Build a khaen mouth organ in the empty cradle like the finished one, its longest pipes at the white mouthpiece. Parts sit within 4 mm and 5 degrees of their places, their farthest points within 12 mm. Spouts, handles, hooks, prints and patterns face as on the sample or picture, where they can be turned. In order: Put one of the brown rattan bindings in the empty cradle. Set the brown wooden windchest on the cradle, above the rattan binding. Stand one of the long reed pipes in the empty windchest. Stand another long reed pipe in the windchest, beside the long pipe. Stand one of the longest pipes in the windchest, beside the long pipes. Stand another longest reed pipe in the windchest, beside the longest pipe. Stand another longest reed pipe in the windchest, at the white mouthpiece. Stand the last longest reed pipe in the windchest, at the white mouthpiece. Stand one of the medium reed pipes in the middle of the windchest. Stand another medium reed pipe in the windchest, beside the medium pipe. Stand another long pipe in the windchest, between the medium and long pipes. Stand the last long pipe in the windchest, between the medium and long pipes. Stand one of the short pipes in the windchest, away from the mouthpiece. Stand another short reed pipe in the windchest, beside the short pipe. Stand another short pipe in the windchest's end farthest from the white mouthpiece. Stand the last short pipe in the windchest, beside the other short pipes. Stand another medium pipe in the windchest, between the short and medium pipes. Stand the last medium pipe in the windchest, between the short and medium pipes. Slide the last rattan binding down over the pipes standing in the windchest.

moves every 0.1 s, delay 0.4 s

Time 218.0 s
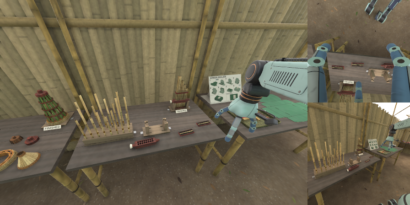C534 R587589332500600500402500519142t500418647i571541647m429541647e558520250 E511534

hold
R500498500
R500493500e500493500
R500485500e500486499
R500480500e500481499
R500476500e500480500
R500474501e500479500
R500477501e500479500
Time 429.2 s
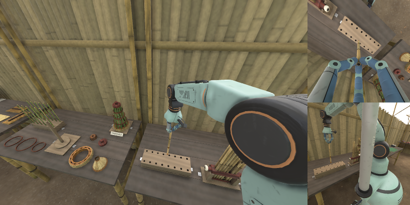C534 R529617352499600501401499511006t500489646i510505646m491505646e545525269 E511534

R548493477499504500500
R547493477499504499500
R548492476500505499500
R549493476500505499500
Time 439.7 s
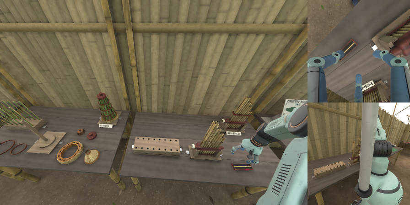C540 R645677325499600500475500597081t500452646i542524647m458524647e600548287 E503540

R502520499500502499500
R500510500
hold
hold
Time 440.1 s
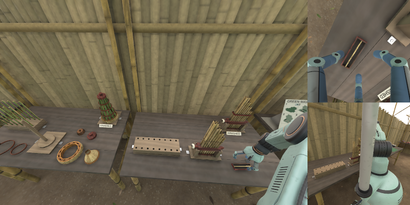C540 R655694321500600500499500600081t500452646i542524647m458524647e611563289 E503540

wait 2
R499506499
R499512498
R499517498
R499519499
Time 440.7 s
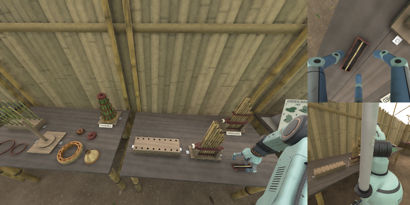C540 R655697321500600500499500600081t500452646i542524647m458524647e611565290 E503540

R499517500
R500513500
R500507500
hold
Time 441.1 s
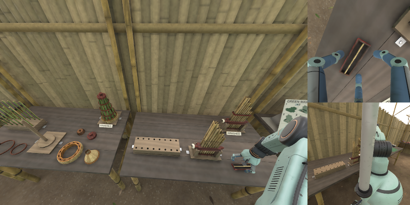C540 R654702320500600500499500600081t500452646i542524647m458524647e613570291 E503540

hold
hold
Rt500512500i490494500m511494500
hold
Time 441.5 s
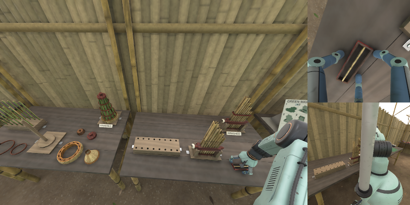C540 R654707320500600500499500600081t500452646i542524647m458524647e614572292 E503540

Rt500512500i490494500m511494500
Rt500504500i496498499m504498500
Rt500504499i494496498m506497499
Rt500507498i490494497m509495497
hold
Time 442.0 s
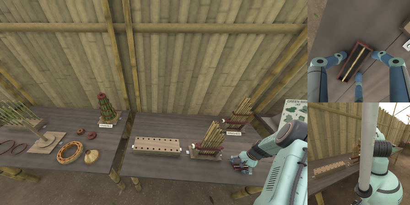C540 R654707320500600500499500600064t500461647i535521647m465520647e614572292 E503540

Rt500508498m506495498
Rt500509498i497495499m503495499
Rt500510498i499495500m502494500
Rt500509498
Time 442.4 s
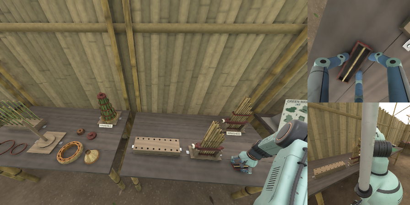C540 R654707320500600500499500600051t500465646i528517646m472517646e614572292 E503540

R500495500
R500485500t500508498i499494499m501493499
R500472499
R500460499
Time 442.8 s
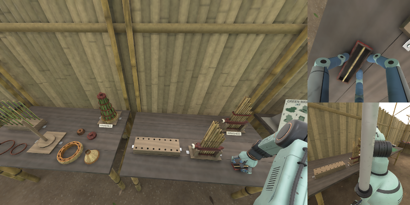C540 R654707320500600500499500600046t500466646i525516646m475517646e614572292 E503540

R500451500
R499447501
R495447502i500494499m500493499
R490449504
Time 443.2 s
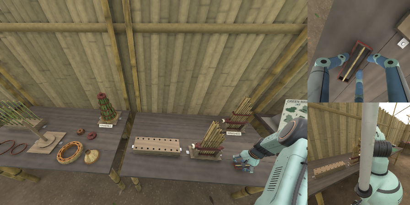C540 R654698320500600500499500600046t500466647i525516646m475516646e611563289 E503540

R484450507500501501500
R477454509i501494499
R471457512
R467459514499501500500
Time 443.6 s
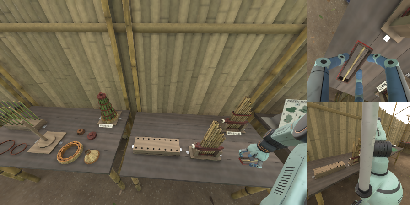C540 R653678320501600500499500600046t500465647i525516646m475516646e605551285 E503540

R466460514
R466461514500501501500
R466461514500501501500
R467462514500501501500
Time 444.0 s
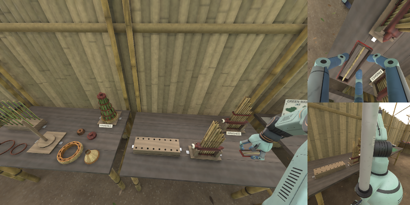C540 R642656325501600500500500600046t500465647i525515645m474515646e591535280 E503540

R466461514500501501500
R466461514
R467462514500501501500
R466461514
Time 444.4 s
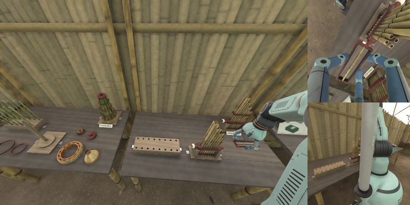C540 R629640331501600500502500600046t500465647i525515645m474515646e581528277 E503540

R466461514500501500500
R466461515500501500500
R469465513500501501500
R474470511500501501500
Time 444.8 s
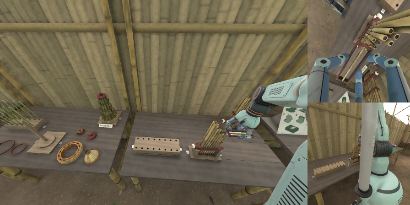C540 R612621337500600500503500600046t500465647i525515645m474515646e569520270 E503540

R482483508
R489501505
R494513503
R498519501
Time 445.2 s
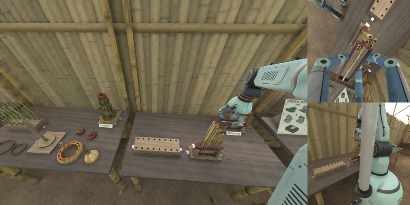C540 R598605343500600500505500600046t500465647i525515645m474515646e562518267 E503540

R500516500
hold
R500501500
hold
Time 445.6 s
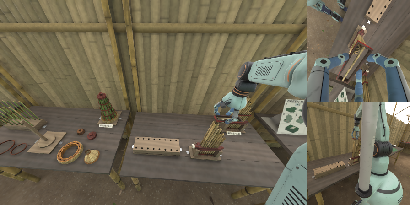C540 R594605345500600500505500600046t500465647i525515645m474515646e562518267 E503540

hold
hold
R499502500499502499500
R498504501499503498500
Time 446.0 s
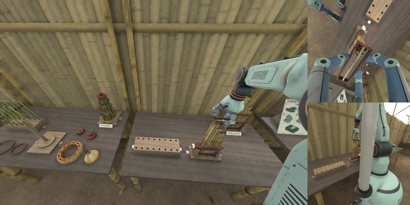C540 R594609345500600500505500600046t500465647i525515645m474515646e562519269 E503540

R498505501499502498500
R499506500
R500507499
R500507500
R500507500
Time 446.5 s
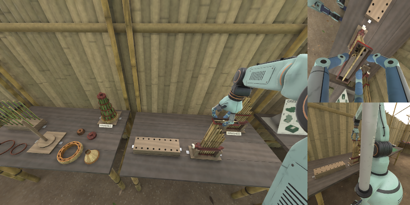C540 R593610345502600499508501600046t500465647i525515645m474515646e562519269 E503540

R500508500
hold
hold
hold
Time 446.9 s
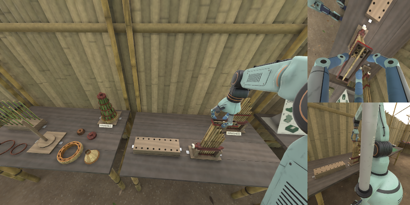C540 R593613345502600499508501600046t500465647i525515645m474515646e562519270 E503540

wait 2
R502503500500499499500
R503507500500499498500
R502515500
R500520500500500499500
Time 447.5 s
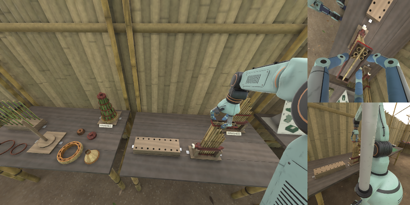C540 R593614345502600499508501600046t500465647i525515645m474515646e562519270 E503540

R500518500
R500514500
R500513500
R500515500
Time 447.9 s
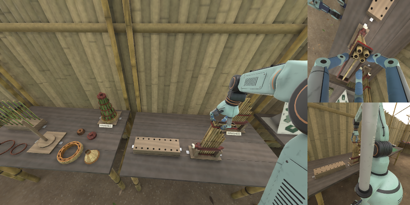C540 R594620345504600499507501600046t500465647i525515645m474515646e563520272 E503540

R500519501
R500523500
R500520500
R500515500
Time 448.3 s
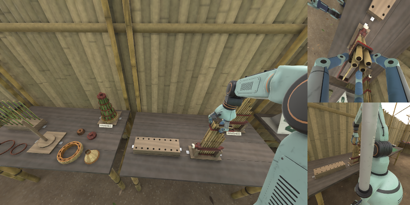C540 R594625345504600499507501600046t500465647i525515645m474515646e563521274 E503540

R500511500
R500509500
R500506500
hold
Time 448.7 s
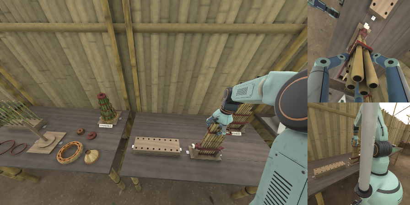C540 R594633345504600499507501600046t500465647i525515645m474515646e564524278 E503540

hold
hold
Rt500505499i504499501m498498500
Rt500485502i521508504m480508503
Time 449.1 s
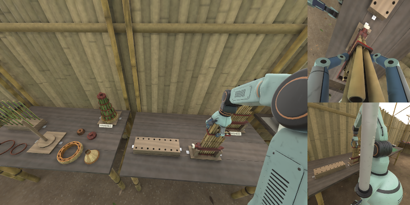C540 R594636345504600499507501600047t500465647i525515645m475515646e565524279 E503540

Rt500460500i543522501m453525499
Rt500440488i558534487m445532490
Rt500445480i550531480m451530481
Rt500466482m470519482
Rt500484490i514509489m485509488
hold
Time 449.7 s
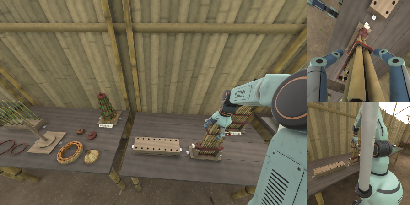C540 R594636345504600499507501600131t500426647i564535648m435536648e565524279 E503540

Rt500494494m498501497
R500496500t500512508i488493508m511494508
R500487499
R501481496503499500500
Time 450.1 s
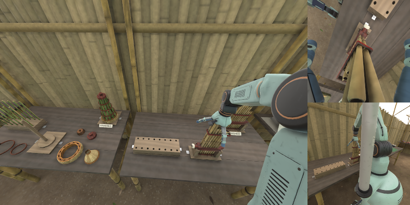C540 R594636345504600499507501600142t500392630i595555630m406554630e565524279 E503540

R503482492507498500500
R504485489512497501500
R504488487516496502500
R505491485517496502500
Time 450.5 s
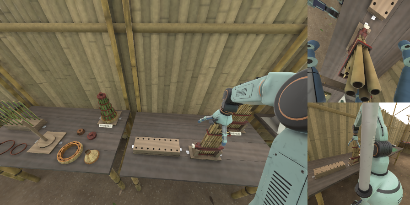C540 R594632345504600499507500600142t500402636i585549637m414549636e564524277 E503540

R505492484517496501500
R505494485517495501500
R504497487517495502500
R505503489515496501500
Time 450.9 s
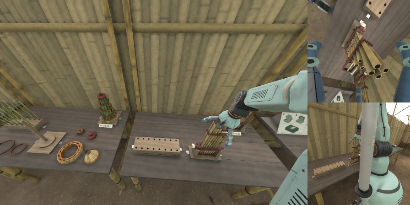C540 R596626340502597522501477597142t500404638i583548637m416548638e561516262 E503540

R505511490510498500500
R503522492505499500500
R501533497
R501536499
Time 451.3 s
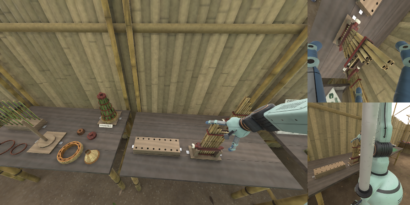C540 R598624335498589546496454589142t500404638i583548637m416548638e559512252 E503540

R500529500
R500518500
hold
hold
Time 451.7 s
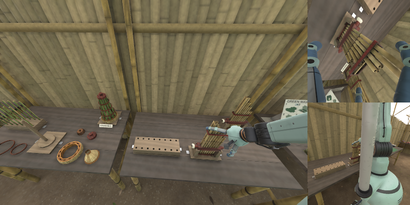C540 R599637332497587550495450587142t500404638i583548637m416548638e565515259 E503540

hold
hold
hold
R500501501500500499500t500510507i492496507m511493508
